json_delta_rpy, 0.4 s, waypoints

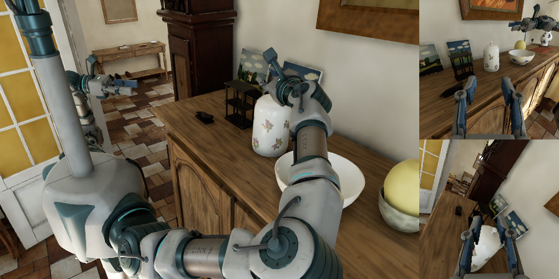R 466 -157 1650, 45 89 -7, 77 -34 54, 30. L 247 262 1565, 72 -69 -7, -70 -71 -7, 46. Base. Camera -106 -646 1899, 52 69 -51, 79 -62 -4

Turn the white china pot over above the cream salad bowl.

{"right": {"position": {"x": -0.2, "y": 2.6, "z": 0.3}, "rotation": {"roll": -0.2, "pitch": -0.1, "yaw": -0.1}}, "left": {"position": {"x": 0.0, "y": 2.2, "z": -0.3}, "rotation": {"roll": -0.1, "pitch": 0.0, "yaw": -0.1}}, "base": {"forward": 35.7, "left": -51.6, "turn_left": 7.0}}
